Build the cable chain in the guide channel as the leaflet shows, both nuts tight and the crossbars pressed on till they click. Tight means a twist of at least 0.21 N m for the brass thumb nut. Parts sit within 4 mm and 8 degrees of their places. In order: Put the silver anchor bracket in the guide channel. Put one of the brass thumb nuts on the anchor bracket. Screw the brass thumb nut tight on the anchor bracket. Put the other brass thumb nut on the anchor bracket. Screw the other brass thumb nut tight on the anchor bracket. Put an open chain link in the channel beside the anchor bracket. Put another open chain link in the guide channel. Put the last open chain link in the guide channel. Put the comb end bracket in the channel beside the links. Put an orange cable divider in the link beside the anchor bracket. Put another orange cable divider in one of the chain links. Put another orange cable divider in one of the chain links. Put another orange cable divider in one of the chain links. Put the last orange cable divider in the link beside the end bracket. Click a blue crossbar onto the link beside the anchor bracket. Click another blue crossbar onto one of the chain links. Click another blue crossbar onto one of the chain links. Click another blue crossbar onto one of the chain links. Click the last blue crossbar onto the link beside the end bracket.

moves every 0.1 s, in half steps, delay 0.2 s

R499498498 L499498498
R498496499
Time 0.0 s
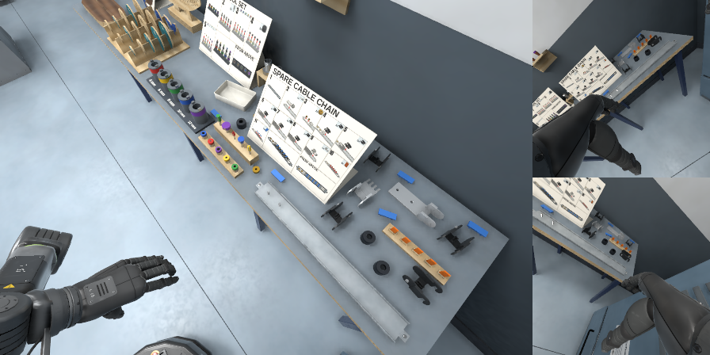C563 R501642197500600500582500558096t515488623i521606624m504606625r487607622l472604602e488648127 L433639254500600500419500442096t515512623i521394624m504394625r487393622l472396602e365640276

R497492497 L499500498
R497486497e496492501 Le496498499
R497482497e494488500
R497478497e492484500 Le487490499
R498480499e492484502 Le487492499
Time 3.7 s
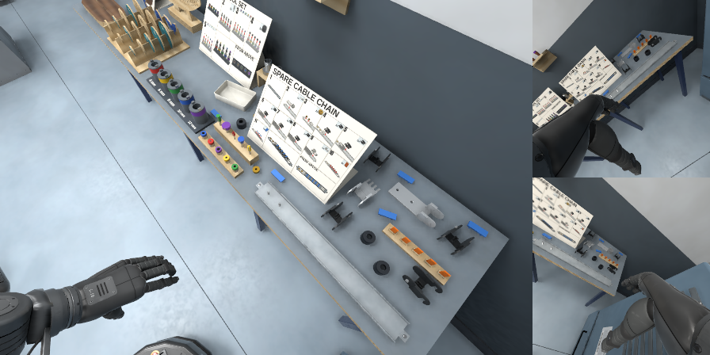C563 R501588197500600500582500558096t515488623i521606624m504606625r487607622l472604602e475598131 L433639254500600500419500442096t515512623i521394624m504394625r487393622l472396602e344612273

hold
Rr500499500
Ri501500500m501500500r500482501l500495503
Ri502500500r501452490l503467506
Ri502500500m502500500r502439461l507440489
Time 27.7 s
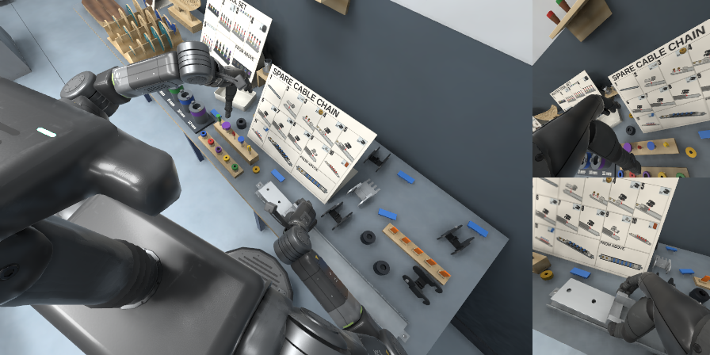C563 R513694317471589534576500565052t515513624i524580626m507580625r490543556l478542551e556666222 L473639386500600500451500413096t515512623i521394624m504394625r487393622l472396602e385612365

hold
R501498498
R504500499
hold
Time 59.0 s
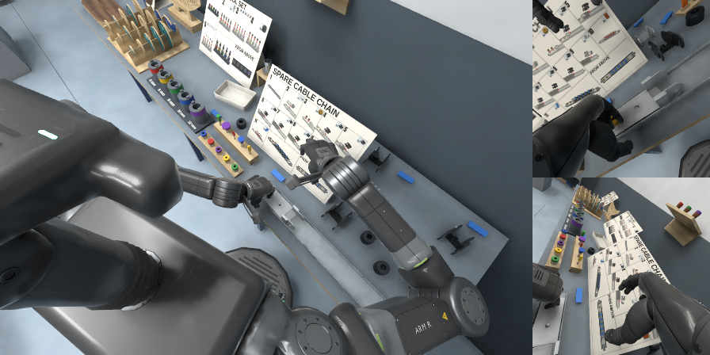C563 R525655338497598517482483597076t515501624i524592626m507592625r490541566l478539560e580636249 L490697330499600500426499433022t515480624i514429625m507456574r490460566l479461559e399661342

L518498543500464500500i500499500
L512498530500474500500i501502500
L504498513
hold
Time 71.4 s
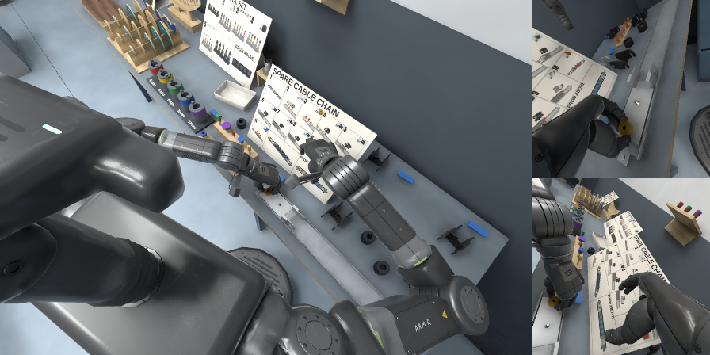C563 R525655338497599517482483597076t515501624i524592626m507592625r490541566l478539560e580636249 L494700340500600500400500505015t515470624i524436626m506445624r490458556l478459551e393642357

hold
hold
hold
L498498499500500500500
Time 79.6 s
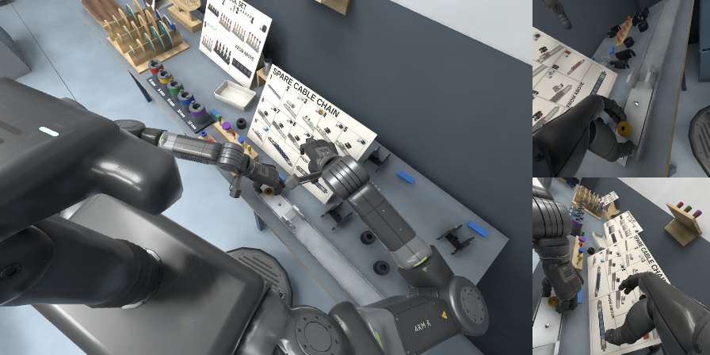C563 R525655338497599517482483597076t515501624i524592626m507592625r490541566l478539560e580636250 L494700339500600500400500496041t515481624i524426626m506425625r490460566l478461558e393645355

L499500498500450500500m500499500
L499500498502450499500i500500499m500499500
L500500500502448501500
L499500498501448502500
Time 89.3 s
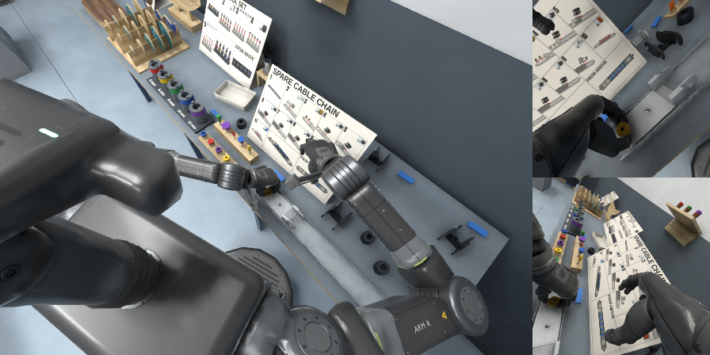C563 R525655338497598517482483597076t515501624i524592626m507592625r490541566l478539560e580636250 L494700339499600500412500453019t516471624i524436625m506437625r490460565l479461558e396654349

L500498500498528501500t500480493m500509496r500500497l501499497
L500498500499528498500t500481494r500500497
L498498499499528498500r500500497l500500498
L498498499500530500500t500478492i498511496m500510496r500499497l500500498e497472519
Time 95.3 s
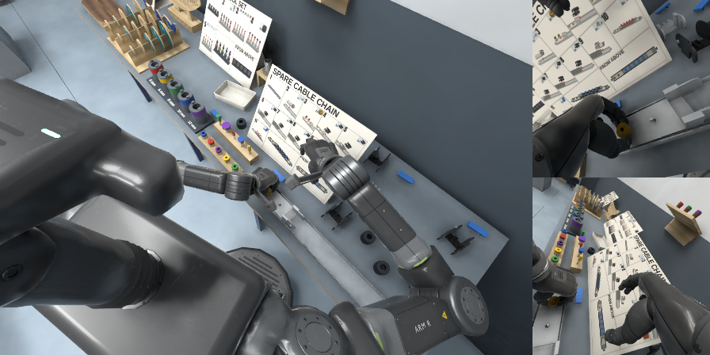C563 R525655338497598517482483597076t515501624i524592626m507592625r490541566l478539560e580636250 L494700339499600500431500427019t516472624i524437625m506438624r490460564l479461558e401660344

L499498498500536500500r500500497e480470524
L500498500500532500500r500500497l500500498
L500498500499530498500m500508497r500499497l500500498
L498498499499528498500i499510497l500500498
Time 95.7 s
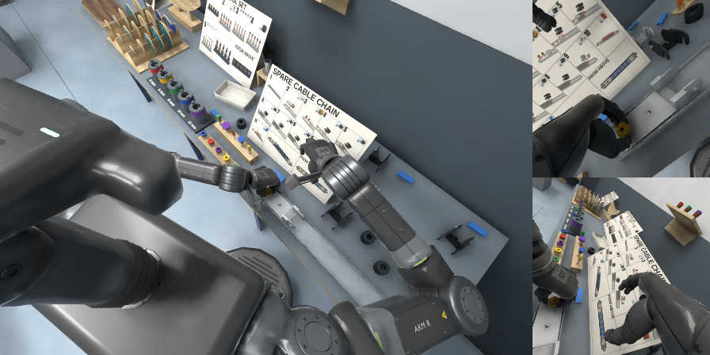C563 R525655338497598517482483597076t515501624i524592626m507592625r490541566l478539560e580636250 L494700339499600500414499448019t515472624i523437625m506438625r490460560l479460554e397654349

L498498499500528500500m500507497r500499498l500499498
L500498500500530500500
L500498500498528501500r499499498l500499499
L500498500498528501500l500499499
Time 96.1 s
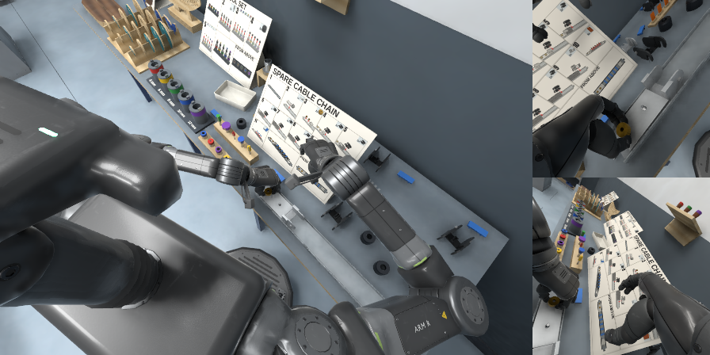C563 R525655338497599517482483597076t515501624i524592626m507592625r490541566l478539560e580636249 L494700339499600501405500468019t516472624i524437625m506438625r490459557l479460552e394650352

L499498498500528500500t501478493i498512496m500509497r499499499
L499498498500530500500t500480494i498511497m500507497
L499498498500530500500r500499500
L499498498500528500500
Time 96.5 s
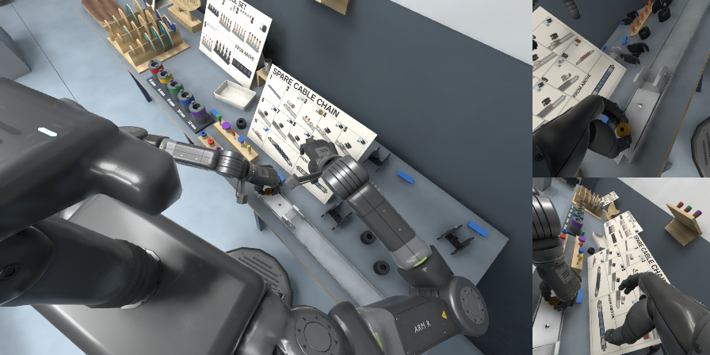C563 R525655338497599517482483597076t515501624i524592626m507592625r490541566l478539560e580636249 L494700339499600500401499488019t515472624i523437625m506438625r490458556l478458551e394645355

L498498501500522500500
hold
hold
Li499511496
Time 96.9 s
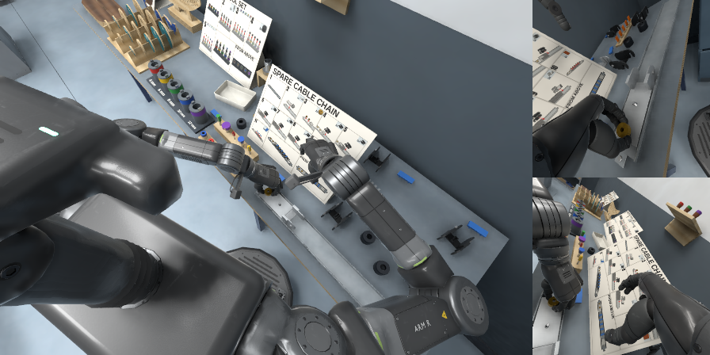C563 R525655338497598517482483597076t515501624i524592626m507592625r490541566l478539560e580636249 L494700339499600500400499506019t515472624i523437626m506438625r490457556l478458551e394642357

hold
Lt500490497i499505498m500504498
Lt500501500i499500500m500501500
Li499499500m500499500
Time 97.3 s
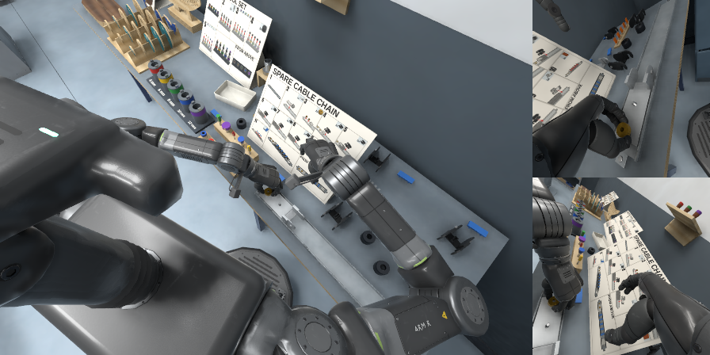C563 R525655338497598517482483597076t515501624i524592626m507592625r490541566l478539560e580636249 L494700339499600500400499506020t515472624i524437625m506438625r490457556l478458551e394642357

Lt500501500i500499500m500499500
Lt500501500i500498500m500498500
L499500498t500502500i500497500m500497500
Lt500508500i500490500m500491500r500502503l500501503
Lt500507500i500488500m500491500r500503504
Lt500504500i500489500r500502506l501502506
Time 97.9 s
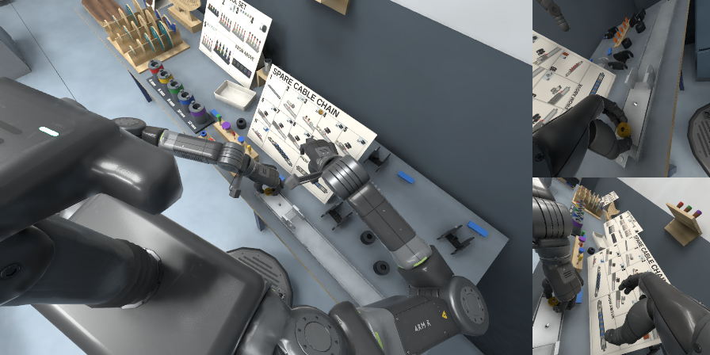C563 R525655338497599517482483597076t515501624i524592626m507592625r490541566l478539560e580636250 L494700339499600500400499506029t515477624i523432625m506432625r490458557l478459552e394642357

Li500493500
Li501496500l500500503
Li501498500r500500502l500500502
Li501500500r500500502l500500502
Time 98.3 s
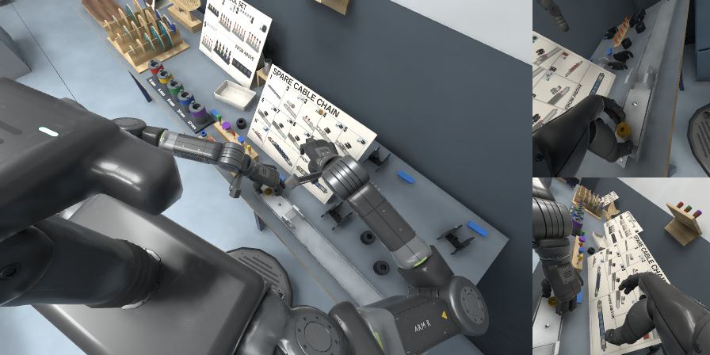C563 R525655338497599517482483597076t515501624i524592626m507592625r490541566l478539560e580636250 L494700339499600500400499506042t515481624i524421625m506426625r490460564l478461558e394642357

Li500501500r500500502
L498498499500490500500i500502500r500500502
L498498499500474500500i500503500
L498498499500460500500i500503500
L499498498502452499500i500503500m501499500e502534479
L499498498502450499500
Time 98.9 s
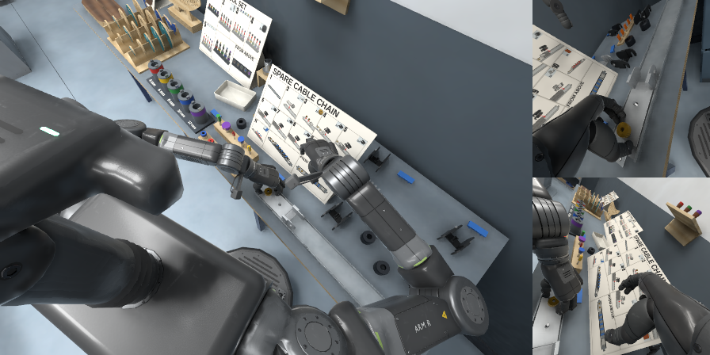C563 R525655338497599517482483597076t515501624i524592626m507592625r490541566l478539560e580636249 L494700339499600500400499493041t515481624i524423625m506426625r490460566l478461559e394646355

L499498498500448500500i500502500
L499498498500448500500i500501500
L501498498502448499500
L500498500502450499500
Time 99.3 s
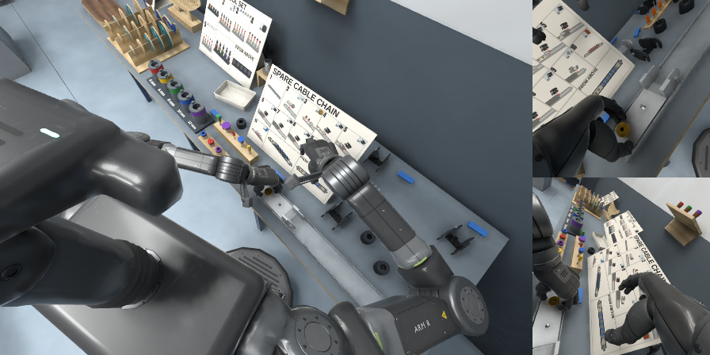C563 R525655338497599517482483597076t515501624i524592626m507592625r490541566l478539560e580636250 L494700339499600499407499462040t515481624i524426625m507425625r490460566l478461559e395651351

L499500498501450502500i500499500
L499500498501452502500e535528476
L499500498500458500500
L498498501502470499500
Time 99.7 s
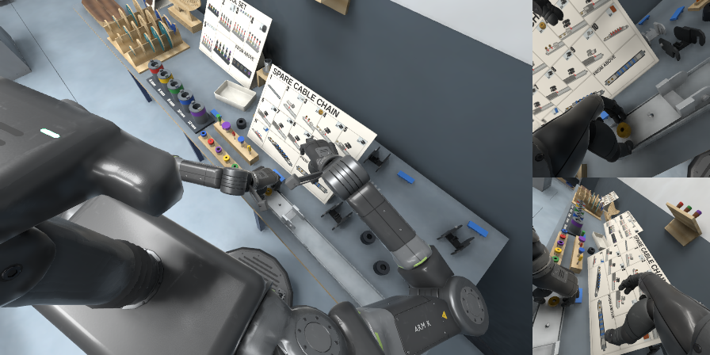C563 R525655338497598517482483597076t515501624i524592626m507592625r490541566l478539560e580636250 L494700339500600499431499428040t515481624i524426625m507425625r490460566l478461559e402661343

hold
L499498498501496502500
hold
hold
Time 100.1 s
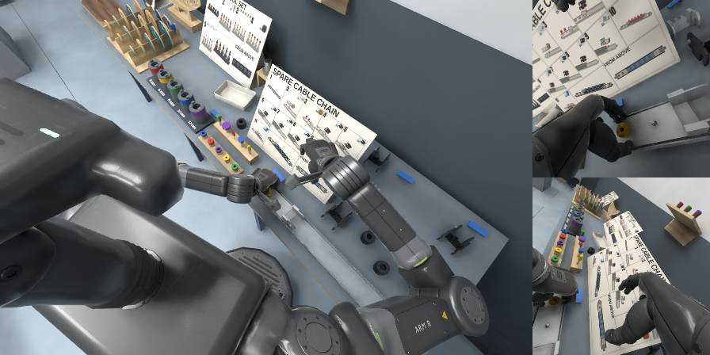C563 R525655338497598517482483597076t515501624i524592626m507592625r490541566l478539560e580636250 L494700339500600500445500417040t515481624i524425625m507425625r490460566l478461559e405663341

hold
Lt500495500i500505500m500504500
hold
Li500504500m500504500
Lt500496500i500504500m500504500
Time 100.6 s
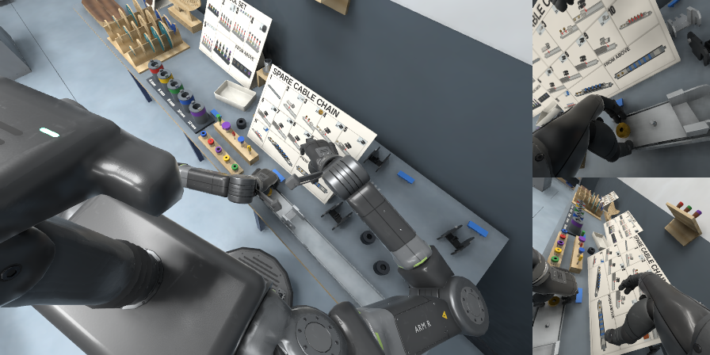C563 R525655338497598517482483597076t515501624i524592626m507592625r490541566l478539560e580636250 L494700338499600500445499416036t515478624i524428625m507427625r490460566l478461559e405663341

L498498501500508500500t500496500i500504500m500504500
L498500501500524500500t500496500i500504500m500504500
L498500501500534500500t500499500i500504500m500504500
L498500499499538498500t499501500i500504500m500504500
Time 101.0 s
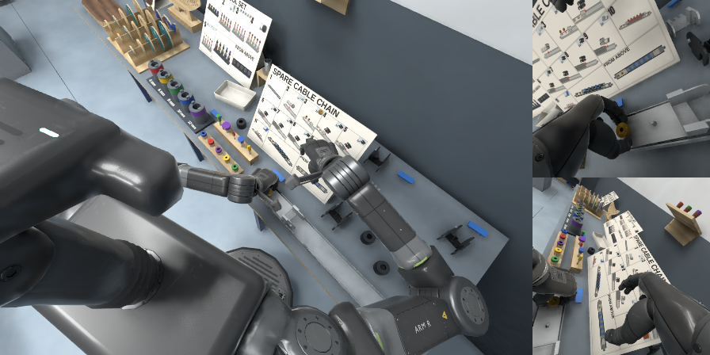C563 R525655338497598517482483597076t515501624i524592626m507592625r490541566l478539560e580636250 L494700339499600500442499419026t515474624i524433625m507433625r490460566l478461559e404662342

L498500499499538498500i500505500m500504500
L496500501500540500500i500505500m499500500e474468528
L498500499500538500500t500492498i499502499m500502499
L498500499500532500500t501481495i498507497m499507497r500499498l501500498
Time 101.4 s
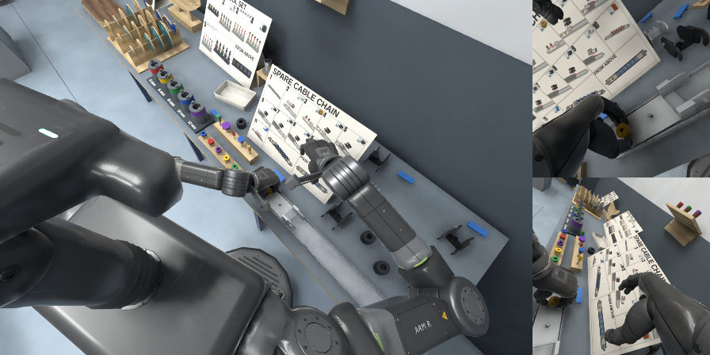C563 R525655338497598517482483597076t515501624i524592626m507592625r490541566l478539560e580636249 L494700339499600500422500437023t516475625i524437626m507436625r490460566l478461559e398657347

L497500497498530501500t502472490i497513495m499512495r500500497
L498498499498530501500t502475491r500500497l501500497
L499498498500530500500t501477492r500500497
L500498500499528498500r500500497l500500498
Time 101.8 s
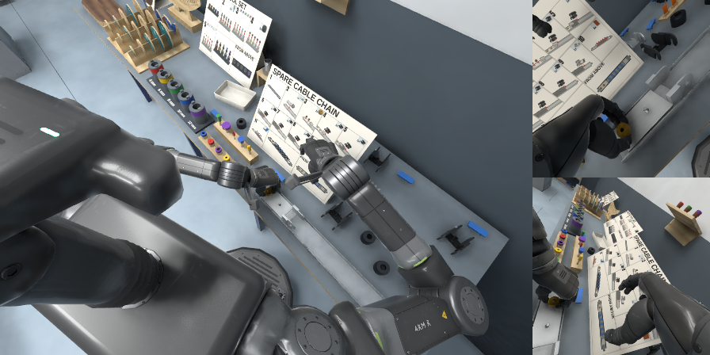C563 R525655338497598517482483597076t515501624i524592626m507592625r490541566l478539560e580636250 L494700339499600500409499458019t516471624i523437625m505438624r490460564l479461557e395652350

L498498501499528498500r500500497l500500498
L498498499500528500500
L499498498500528500500t501474491i498514495m501511495r500499497l500499498
L500498500500528500500t501473490i498515495m501512495l500499498
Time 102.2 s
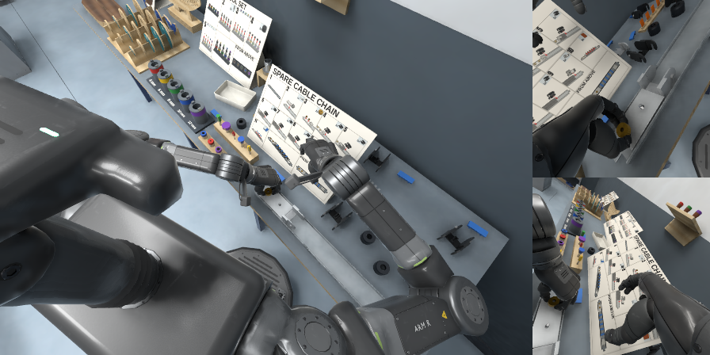C563 R525655338497598517482483597076t515501624i524592626m507592625r490541566l478539560e580636250 L494700339500600500403500478018t516471624i523437625m505438624r490460560l479460555e394648353

L500498500500528500500r500499498l500499498
L499498498500528500500t500473490r500499498l500499498
L499498498500522500500
L498498499500512500500
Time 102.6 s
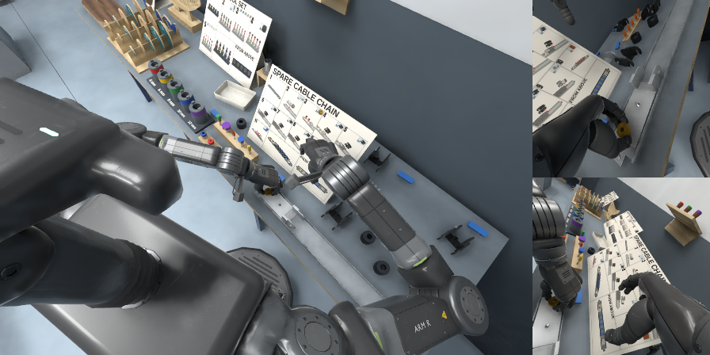C563 R525655338497598517482483597076t515501624i524592626m507592625r490541566l478539560e580636250 L494700339500600500400500498018t516471624i524438625m506438624r490459558l478459552e394643356

Lr499499499
hold
hold
hold
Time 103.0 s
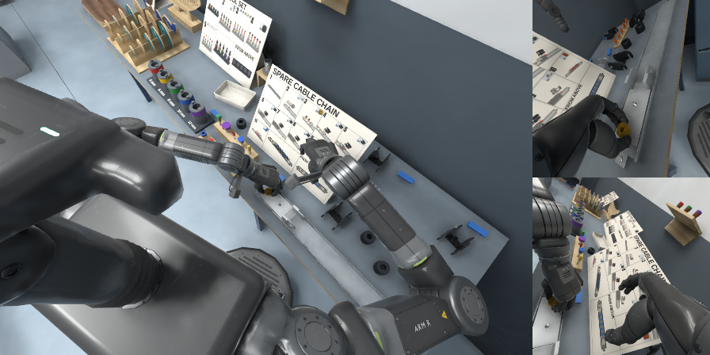C563 R525655338497598517482483597076t515501624i524592626m507592625r490541566l478539560e580636250 L494700339500600500400500506018t515471624i524438625m506438625r490458556l478459551e394642357

hold
L498500499
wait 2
Lt500486496i499507498m499507497
Lt500501500i500501500m500501500
Li500499500m500499500
Lt500501500i500498500m501498500
Lt500501500i500498500m500498500
Lt500502500i500497500m500497500
Lt500509500i500490500m500491500r500500503l500500502
Lt500510500i500487500m500489500r500501504l500501503
Lt500510500i499488500m500493500r500502507l501503504
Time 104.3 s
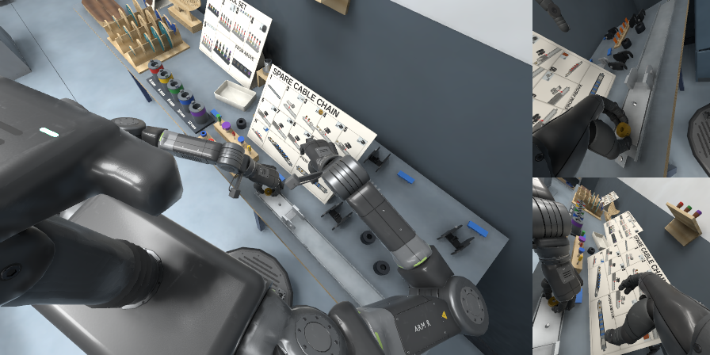C563 R525655338497598517482483597076t515501624i524592626m507592625r490541566l478539560e580636250 L494700339500600500400500506028t515476624i524433625m506432625r490458557l478459552e394642357

Lt500502500i499491500m500498500l501502505
Lt500498500r500500504l500500503
Lr500500502l500499503
L499500498500490500500i499500500r500500502l501500502
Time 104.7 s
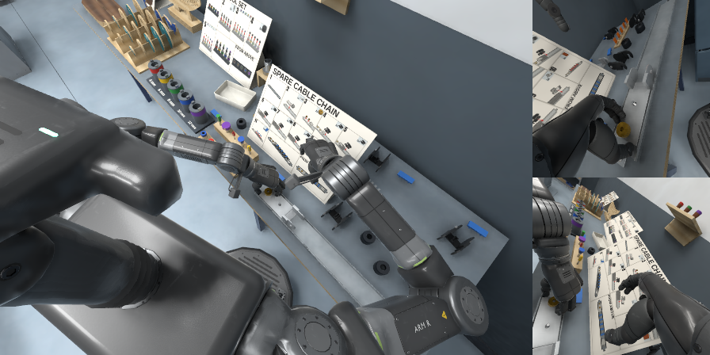C563 R525655338497598517482483597076t515501624i524592626m507592625r490541566l478539560e580636250 L494700339500600500400500506045t515484624i523422625m506425625r490460563l478461557e394642357

L499498498500474500500i500501500l501500501e499514490
L498498499500460500500i500502500l501500501
L498500501500452500500i501503500m500501500r500500501l500500501
L499500498500448500500t500495500i500501500m500503500r501500500
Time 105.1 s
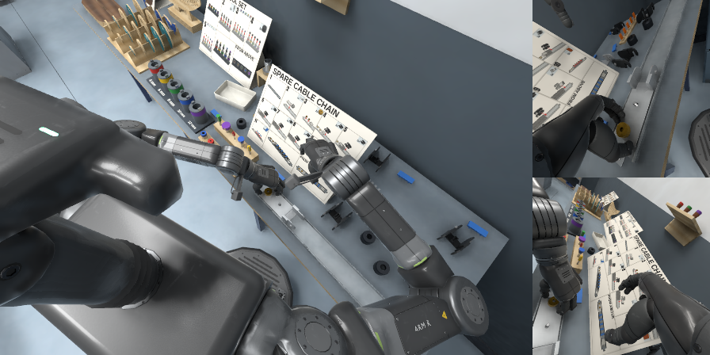C563 R525655338497598517482483597076t515501624i524592626m507592625r490541566l478539560e580635249 L494700339500600500401500490043t515481624i523422625m506425625r490460565l479461559e394645355

L499500498502448499500t501487498i500505500m500506499r500500497l500500498
L499500498502448499500t502482496i499507499m500508498
L499498498501448502500t501489498m500504499r500500497l501500497e527536476
L500498500501450502500t500510502i501499501m500494502r500500502l500500502
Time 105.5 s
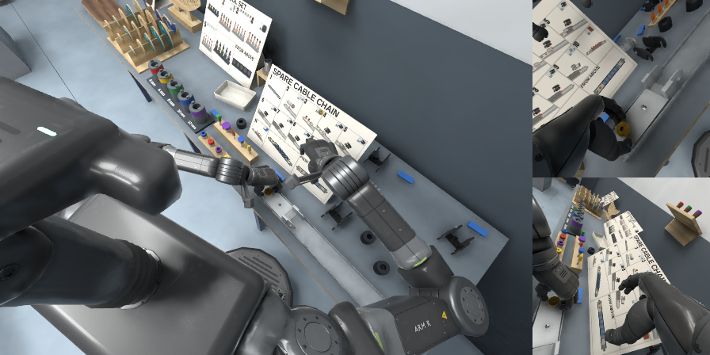C563 R525655338497599517482483597076t515501624i524592626m507592625r490541566l478539560e580636249 L494700339500600500411500454028t515472623i523427625m506431624r490460563l479461558e395653349

L502498499502450499500t500513502r500500502l500500502
L502498499502452499500t500513502i501497501r500500502
L499500498501456502500t500506500r500500501
L499500498501468502500t500501500r500500501
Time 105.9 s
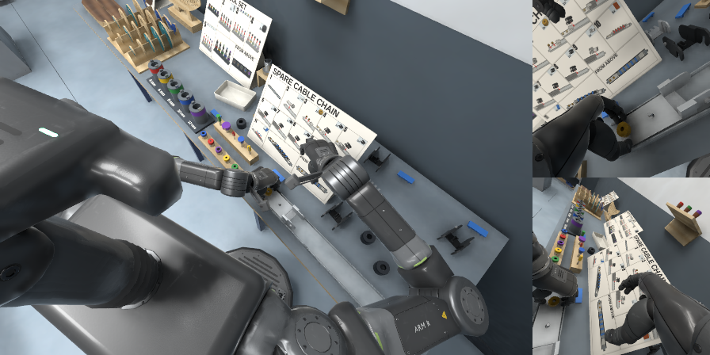C563 R525655338497598517482483597076t515501624i524592626m507592625r490541566l478539560e580636250 L494700339500600500434500425041t515482625i524426626m506426625r490460565l478461559e401661343

Lt500498500m500499500
hold
L498500501500500500500t500498500
hold
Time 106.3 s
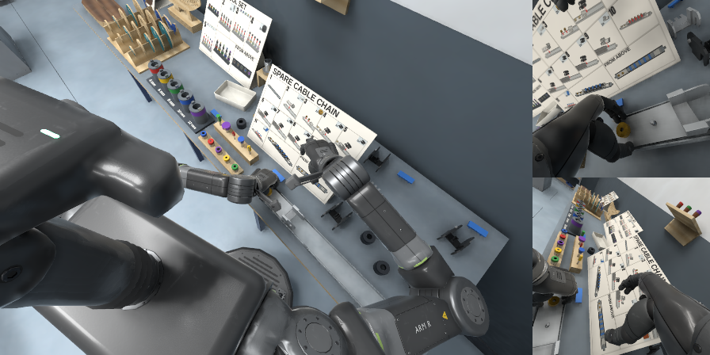C563 R525655338497598517482483597076t515501624i524592626m507592625r490541566l478539560e580636250 L494700338499600500445500416041t515482625i524426626m507425625r490460566l478461559e405663340

Lt500494500i500506500m500505500
L498498499
L498498499500508500500t500499500i500503500m500505500
L498498499500524500500i499501499m500505500
L498498501500536500500m500505500e474474526
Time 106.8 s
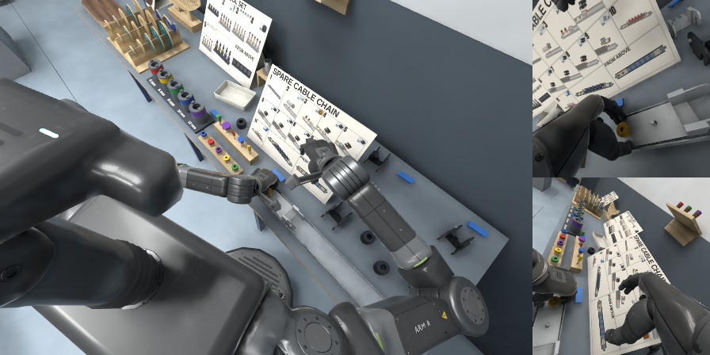C563 R525655338497598517482483597076t515501624i524592626m507592625r490541566l478539560e580636250 L494700338499600500445500417035t515479625i524429626m506429625r490460566l478461559e405663340

L498498501500538500500m500505500
L498498499500538500500m500505500
L498498499498538499500m500506500
L498498499498536499500t501487498i500504500m500505498r500500499
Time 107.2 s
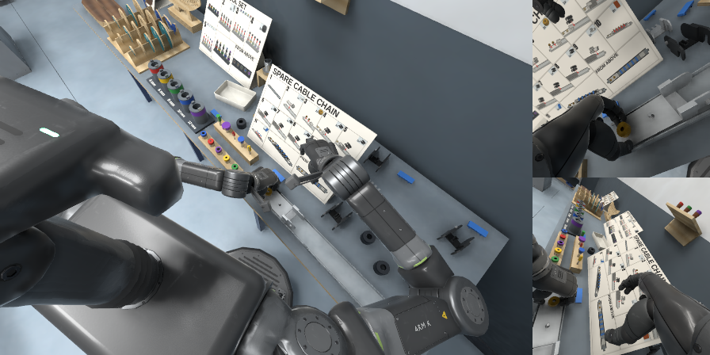C563 R525655338497598517482483597076t515501624i524592626m507592625r490541566l478539560e580636250 L494700339499600501424500435033t515480625i523428625m506435626r490460566l478461559e399658346

L499498496500532500500t502476494i499510498m499509495r500500497l500500498
L498498494500530500500t503470490i499514497m499513493l501500497
L499498496499530498500t502476491i499510497r500500497
L501496496499528498500t502476491i499511497m500515494r500500497l501499498
